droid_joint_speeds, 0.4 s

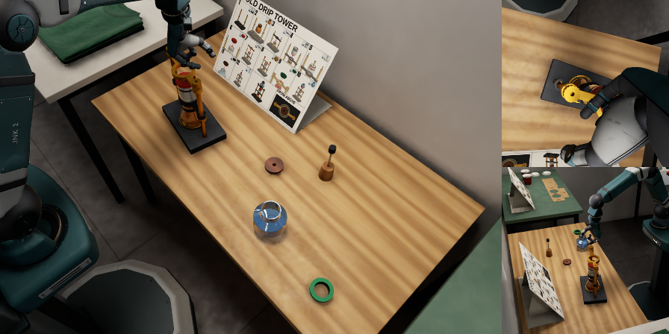R joints -14 25 88 60 -128, 612 104 314, 58 -34 -74, -54 51 -67, 25, tips 15 19 124, 15 74 125, 6 44 74. Torso joints 588. Base. Camera 155 -549 966, 39 41 -82, 72 -69 0

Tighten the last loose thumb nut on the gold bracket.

[0.07, 0.13, -0.30, 0.50, -1.48, 0.74, 0.000, 0.000, 0.000, 0.000, 0.000, 0.000, 0.000, 0.000, 0.000, 0.000, 0.000, 0.000, 0.000]
